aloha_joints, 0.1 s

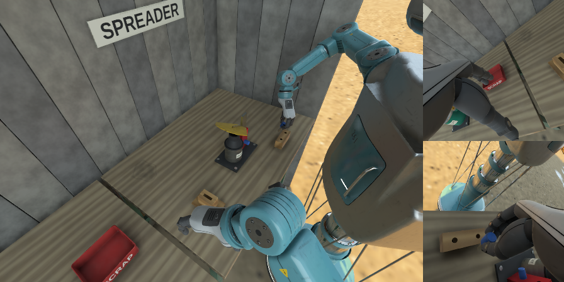R joints 58 92 -86 119 105 -57 -94, 255 -383 131, 10 -16 -98, -31 93 -19, 14, tips 15 32 124, 24 61 125, 7 61 126. L joints 52 54 -31 116 57 -88 30, 490 279 321, 0 0 -100, -98 21 0, 96, tips 15 12 123, 21 -106 124, 4 -106 125. Torso joints 391. Base. Camera 438 451 784, 16 -70 -69, -98 -18 -4
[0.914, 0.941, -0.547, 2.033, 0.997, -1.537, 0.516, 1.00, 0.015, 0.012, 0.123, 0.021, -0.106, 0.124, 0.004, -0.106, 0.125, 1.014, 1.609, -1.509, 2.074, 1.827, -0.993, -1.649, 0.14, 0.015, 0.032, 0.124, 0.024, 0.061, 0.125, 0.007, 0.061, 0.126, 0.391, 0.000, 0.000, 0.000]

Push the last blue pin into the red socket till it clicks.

[0.914, 0.940, -0.547, 2.033, 0.997, -1.538, 0.516, 1.00, 0.015, 0.012, 0.123, 0.021, -0.106, 0.124, 0.004, -0.106, 0.125, 0.983, 1.650, -1.530, 2.189, 1.650, -0.785, -1.534, 0.00, 0.016, 0.048, 0.119, 0.023, 0.054, 0.123, 0.006, 0.052, 0.122, 0.391, 0.000, 0.000, 0.000]
